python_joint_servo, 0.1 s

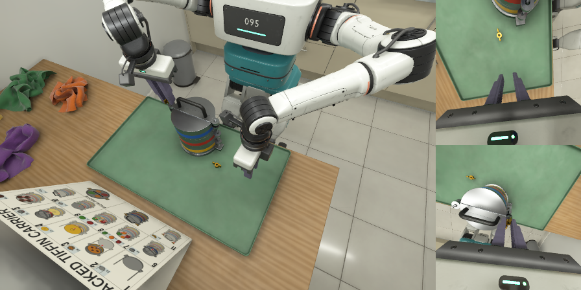R joints 119 24 -103 78 -58 103 -136, 463 -136 198, -16 -3 -99, 16 -99 0, 14. L joints 115 30 -116 85 -67 80 -45, 518 174 82, 0 0 -100, -100 4 0, 26. Torso joints 304. Base. Camera 782 253 679, -42 -30 -85, -47 88 -7
right.servo_j([2.075, 0.423, -1.793, 1.354, -1.009, 1.790, -2.379])
right.gripper.move(0.014)
left.servo_j([1.999, 0.523, -2.024, 1.478, -1.176, 1.395, -0.780])
left.gripper.move(0.026)
torso.move(0.304)
base.move(0.000, 0.000, 0.000)

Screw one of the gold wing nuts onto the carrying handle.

right.servo_j([2.076, 0.436, -1.791, 1.381, -1.007, 1.785, -2.366])
right.gripper.move(0.000)
